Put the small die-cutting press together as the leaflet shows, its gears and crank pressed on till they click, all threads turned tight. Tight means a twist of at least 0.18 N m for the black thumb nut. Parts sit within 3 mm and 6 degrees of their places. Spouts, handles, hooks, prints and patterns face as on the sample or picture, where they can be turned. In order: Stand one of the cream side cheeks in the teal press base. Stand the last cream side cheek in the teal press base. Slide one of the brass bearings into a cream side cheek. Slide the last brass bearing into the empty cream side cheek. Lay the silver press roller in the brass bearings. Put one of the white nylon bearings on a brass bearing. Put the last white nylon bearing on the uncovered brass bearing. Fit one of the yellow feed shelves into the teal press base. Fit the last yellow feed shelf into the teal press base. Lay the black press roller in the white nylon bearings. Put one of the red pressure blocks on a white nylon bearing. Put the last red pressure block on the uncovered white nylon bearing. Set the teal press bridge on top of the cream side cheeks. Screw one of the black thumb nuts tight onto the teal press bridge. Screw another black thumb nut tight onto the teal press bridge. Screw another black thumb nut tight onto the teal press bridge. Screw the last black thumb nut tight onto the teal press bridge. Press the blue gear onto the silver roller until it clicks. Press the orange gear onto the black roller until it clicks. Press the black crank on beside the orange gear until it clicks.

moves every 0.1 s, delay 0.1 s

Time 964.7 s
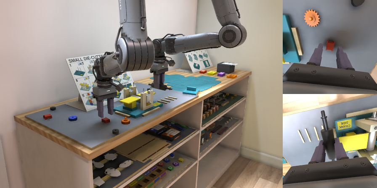C518 R523596575501600500437500423029e596526524 L463612512500600500427500432040e497532433

R465472474
R465476473
R464483472500499500500
R464492472
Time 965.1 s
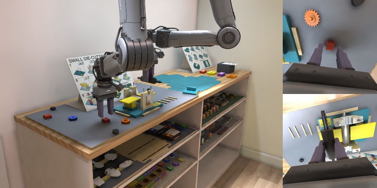C518 R508585563501600500437501422029e596529538 L462612512500600500427500432040e497532433

R471508478
R481522486
R491523493
R497517498500500501500
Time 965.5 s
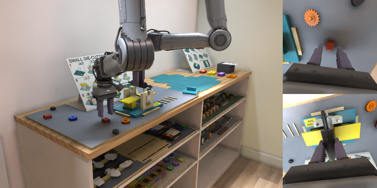C518 R498591554501600500437501422029e587532544 L462612512500600500427500432040e497532433

R499509501
hold
hold
hold
hold
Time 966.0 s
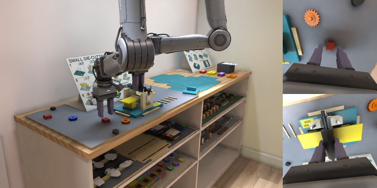C518 R497594554500600500437500422029e587532543 L462612512500600500427500432040e497532433

hold
hold
R499498501
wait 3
R500502500
R501505500
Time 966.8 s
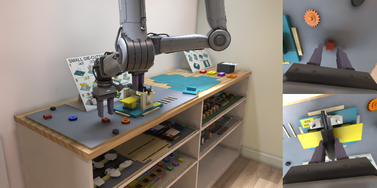C518 R497594554500600500437500422029e587532543 L463612512500600500427500432040e497532433

R501505500
R500504500
hold
hold
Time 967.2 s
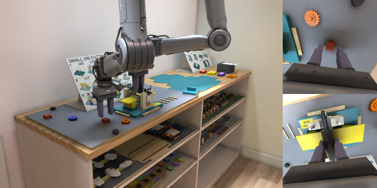C518 R498597554500600500437500422029e586532542 L463612512500600500427500432040e497532433

hold
R500501500 L500505500
R500504500 L499509500500500499500
R500505500 L499511500
